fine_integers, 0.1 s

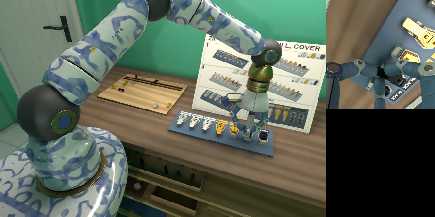R 404 -385 48, -12 0 -99, 99 4 -12, 14, tips 0 -15 132, 14 7 133, -14 7 132. Base. Camera -166 -344 496, 76 33 -57, 39 -92 -2
40403,-38487,4766,-21182,-21958,1347,1422,0,-1466,13187,1382,697,13263,-1367,662,13223,0,0,0

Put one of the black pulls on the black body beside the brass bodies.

40128,-39724,4440,-21619,-21625,1454,1028,0,-1441,13263,1087,583,13074,-1065,565,13108,0,-2,0
